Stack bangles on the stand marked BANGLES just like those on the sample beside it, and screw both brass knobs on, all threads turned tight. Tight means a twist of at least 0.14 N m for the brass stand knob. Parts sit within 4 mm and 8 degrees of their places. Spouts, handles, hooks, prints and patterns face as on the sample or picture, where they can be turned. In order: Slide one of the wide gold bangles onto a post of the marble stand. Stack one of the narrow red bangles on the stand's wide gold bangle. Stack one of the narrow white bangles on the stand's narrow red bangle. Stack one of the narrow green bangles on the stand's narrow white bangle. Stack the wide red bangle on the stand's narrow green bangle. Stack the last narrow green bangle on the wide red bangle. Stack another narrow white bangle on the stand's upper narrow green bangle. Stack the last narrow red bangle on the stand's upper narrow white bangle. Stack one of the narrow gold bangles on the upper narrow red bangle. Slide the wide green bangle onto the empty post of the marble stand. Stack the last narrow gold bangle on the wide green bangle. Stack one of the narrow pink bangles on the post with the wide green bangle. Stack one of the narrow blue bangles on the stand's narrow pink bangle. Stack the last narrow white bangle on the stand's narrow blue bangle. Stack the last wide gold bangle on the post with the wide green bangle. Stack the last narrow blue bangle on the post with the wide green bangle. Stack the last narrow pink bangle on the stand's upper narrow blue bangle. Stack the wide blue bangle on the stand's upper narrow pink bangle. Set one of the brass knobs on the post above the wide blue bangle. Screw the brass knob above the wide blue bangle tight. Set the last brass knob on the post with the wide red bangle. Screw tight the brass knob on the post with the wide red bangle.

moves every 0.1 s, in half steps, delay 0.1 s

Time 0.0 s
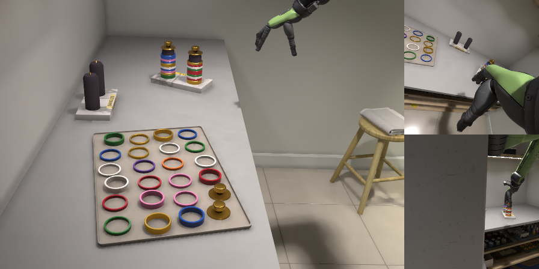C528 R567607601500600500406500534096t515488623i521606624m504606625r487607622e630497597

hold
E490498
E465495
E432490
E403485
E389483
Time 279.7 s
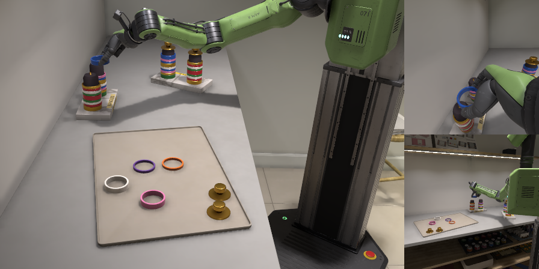C528 R427617594435576493488499599036t516511625i514581626m506544568r490541561e514604619

R472510586499530504500
R480508567500522502500
R490506545500514502500
R497504522
R501500506500502500500
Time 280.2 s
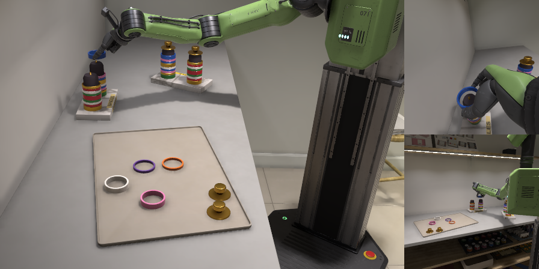C528 R421619613433574506509500600036t515511625i515581626m506544568r490541561e513599622

hold
hold
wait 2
R493510511500502500500
R489520520
R490526516
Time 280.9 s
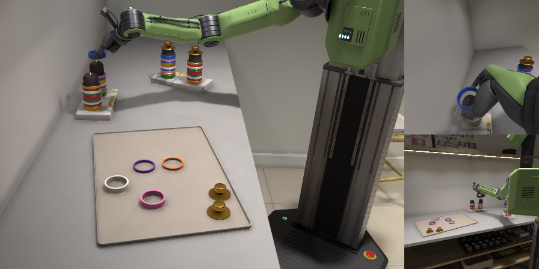C528 R421620614433574507510500600036t515511625i515581626m506544568r490541561e513599622

R496528507
R500526502500498502500
R500524500
R500528500500498500500t501505499
R500532500500496500500
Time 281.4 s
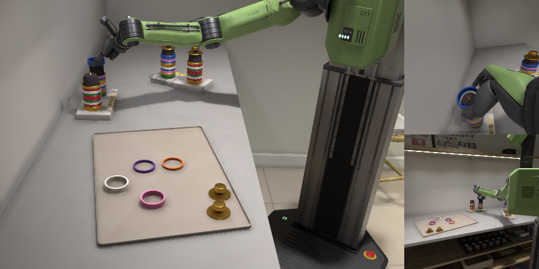C528 R419628617433574507510500600036t515511625i515581626m506544568r490541561e514601622

R500534500500496500500
R502534500500496500500
R502522500
R500506500500498500500
hold
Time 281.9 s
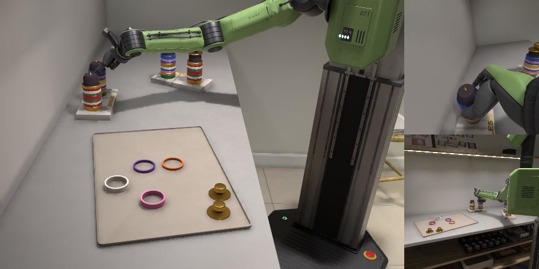C528 R420636617433574504507500600036t515511624i515581626m506544568r490541561e516604623

hold
Rt500502500i500498500
Rt501500500i500499500
Rt500498500i500502500
Rt500497500i500503500
Rt500496500i500504500
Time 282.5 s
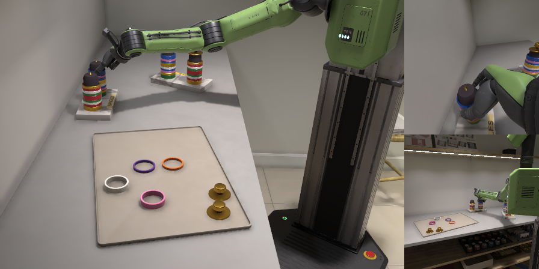C528 R419636617433574504506500600039t516509624i515582626m506544568r490541561e516604623

Rt500496500i500505500m500500502r500500501
Rm500500504r500499503
Rm500500505r500499504
hold
Rm500500502r500500502
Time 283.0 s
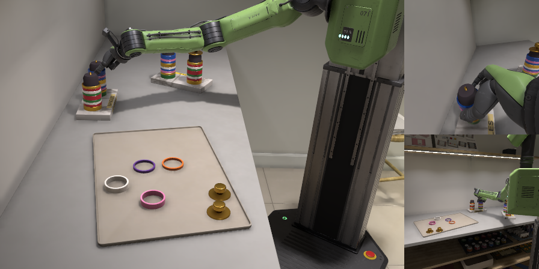C528 R419636617433574504506500600045t516505624i515587626m506544572r490540564e516604623

hold
Rm500500501r500500501
hold
R507494497500504500500t499509500i500494499
R517484496500510500500t499513500i500490499
R530474497500514500500i500489500
R540464495500520500500t500503500i500497500m500500499r500500499
R539466493503516495500t501503500i501497500m500500497r500500497
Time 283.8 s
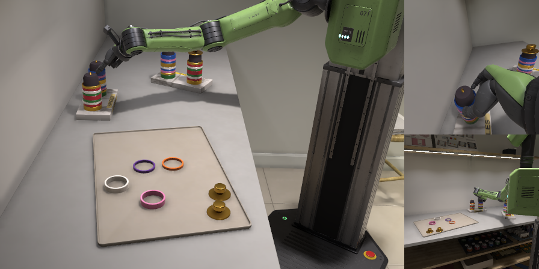C528 R422634616433574507511500599032t515514624i515580625m506544574r490540566e516604623

R531472491507504487500t501503500i501497500m500500497
R523482483508492481500t500499500i500499500m500500501r500500501
R518490475510482476500t500503500i500496500m500500501r500500501
R518496467510476474500t499500500i499500500m500500502r500500502
R517500461508474475500t500501500
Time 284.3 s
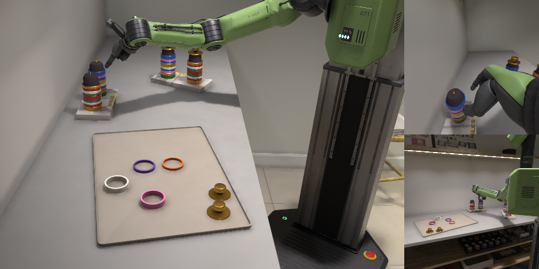C528 R431627612443581514512492599026t515518624i515575625m506543573r490540565e515603622

R516504457505474477500
R515506454505472477500m500500501
R518508451505470479500
R518506449505470481500
R519508447505470481500
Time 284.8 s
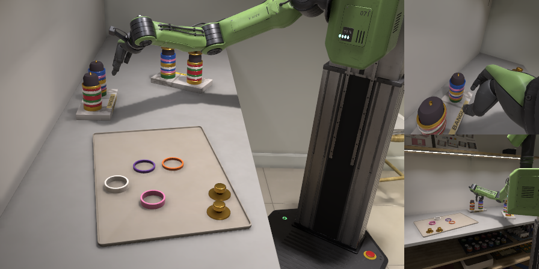C528 R437628600460591507484486598025t515519624i515575625m506543574r490540566e515606619

R520508443503470480500
R522510441502468482500
R524510440504468482500
R527510438502468482500
R527510438502468484500
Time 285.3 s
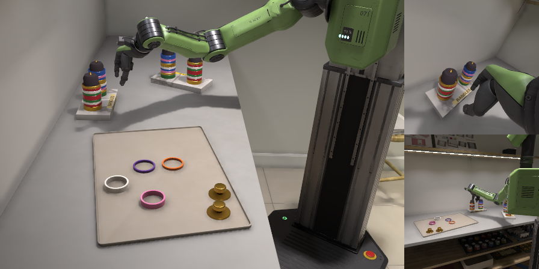C528 R443631585476597501453488588025t515519624i515575625m506543574r490540566e516610613

R529510437501466486500
R532510435501466486500
R532510434501466486500
R534508434501466488500
R536508434501466488500
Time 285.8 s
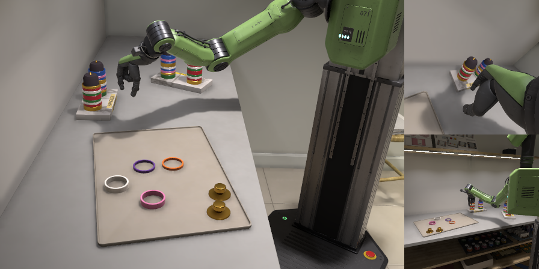C528 R452634567491600497427495568025t515519624i515575625m506543574r490540566e519615605

R538508433500466490500
R538508433500466490500
R541508431500464490500
R541508431500464492500
R543506432498464491500
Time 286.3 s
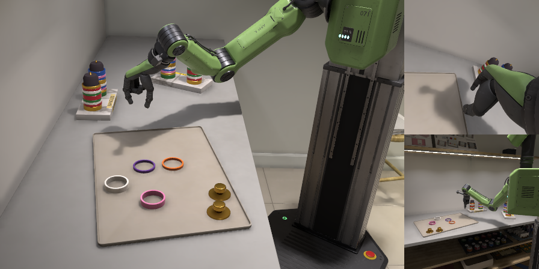C528 R462636551501600497410502543025t515519624i515575625m506543574r490540566e523621595

R545506430497464493500
R545506430497464493500
R547504433497464493500
R547504431497464495500
R547506431497464495500
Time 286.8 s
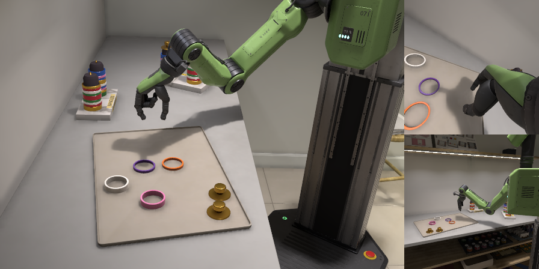C528 R474637533509600498401509510025t515519624i515575625m506543574r490540566e530626584

R549506431497464497500
R551504432496464499500
R550504434496464499500
R550504434496464499500
R553506432496464499500
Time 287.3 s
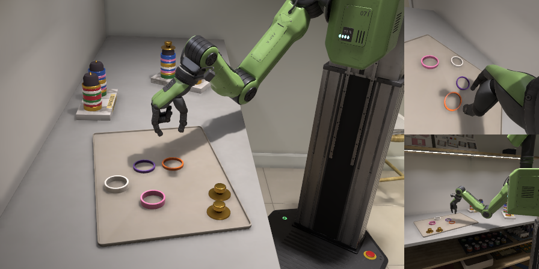C528 R489639513512599499405511472025t515519624i515575625m506543574r490540566e539629573

R553506432496464501500
R554506435495464503500
R554506437495466503500
R553508439495466505500
R551510440494464507500
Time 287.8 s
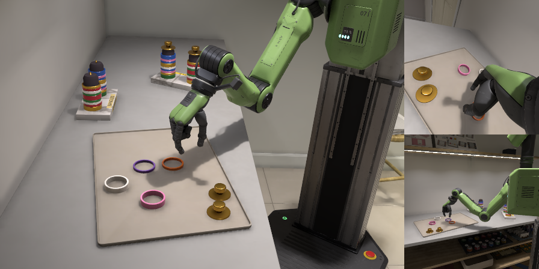C528 R503640495511599499420509441025t515519624i515575625m506543574r490540566e549631562

R551514442496464507500
R547516449498466508500
R539520458498468510500
R528522470500474510500
R518520484503482507500
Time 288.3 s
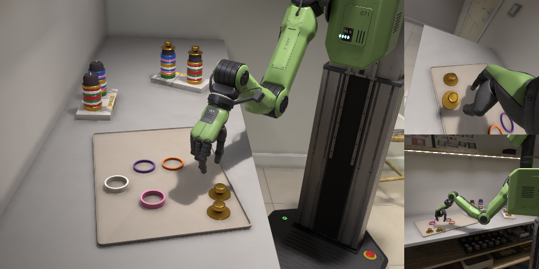C528 R515644481504600499443501418025t515519624i515575625m506543574r490540566e560632555

R510512492501490504500
R503504497500496502500
hold
hold
hold
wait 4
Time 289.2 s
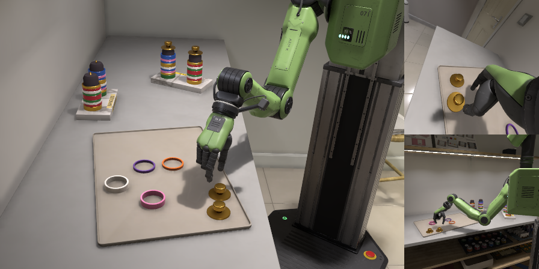C528 R517647479500600500451500413025t515519624i515575625m506543574r490540566e562633555

hold
R514512495500496500500
R523526491500492500500
R518532492500494500500
R509534496500496500500
R504532499
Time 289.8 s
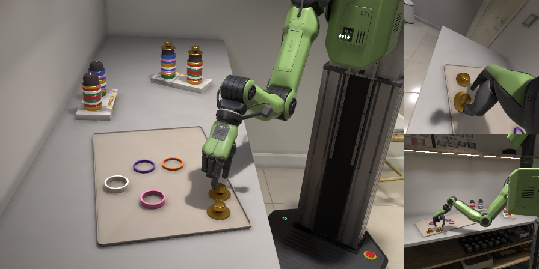C528 R520653477500600500455500411025t515519624i515575625m506543574r490540566e565634555

R502526500500500500500
R500514500
hold
hold
Rt500504500i500496500
Ri500495500
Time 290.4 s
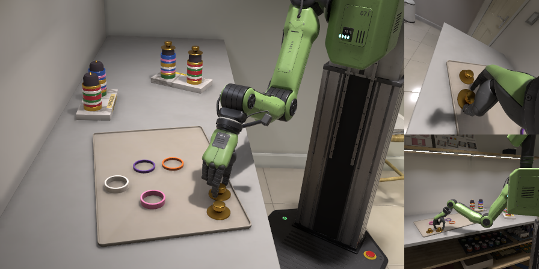C528 R521657477500600500455500411025t515519624i515575625m506543574r490540566e566635557

Rt500504500i500495500
Rt500504500i500495500
Rt500504500i500495500
Rt500504500i500495500
Rt500504500i500495500
